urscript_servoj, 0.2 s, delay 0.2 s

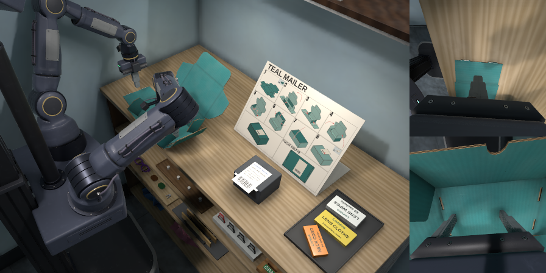R joints 0 57 44 96 -59 68 71, 440 9 15, 0 0 -100, 1 100 0, 100. L joints 9 23 -3 102 -11 53 -95, 440 279 57, 0 -17 -99, 100 0 0, 0. Torso joints 451. Base. Camera -42 -977 1043, 39 59 -71, 83 -56 -1
servoj([-0.0055, 0.9915, 0.7637, 1.6690, -1.0295, 1.1808, 1.2401]) # right
rq_move(23) # right
servoj([0.1495, 0.4082, -0.0602, 1.7840, -0.1934, 0.9261, -1.6643]) # left
rq_move(255) # left
set_torso([0.451])
set_base([0.000, 0.000, 0.0000])

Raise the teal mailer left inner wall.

servoj([-0.0047, 1.0122, 0.7473, 1.6738, -1.0442, 1.1627, 1.2476]) # right
rq_move(22) # right
servoj([0.0895, 0.4816, -0.1836, 1.8032, -0.3499, 0.8093, -1.5866]) # left
set_torso([0.450])
